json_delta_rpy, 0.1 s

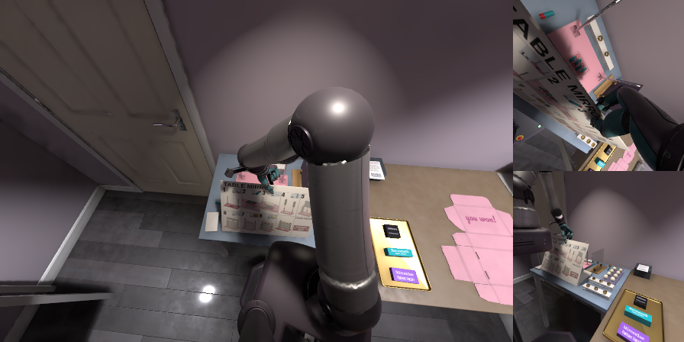R 343 244 265, -29 -57 -77, 83 24 -50, 0, tips 17 39 124, 26 52 125, 9 52 125, -10 42 57, -22 41 52. Base. Camera 6 181 946, 49 19 -85, 36 -93 0

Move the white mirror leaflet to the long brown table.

{"arm": {"little": {"little_x": -0.3, "little_y": 1.0, "little_z": -0.9}}}
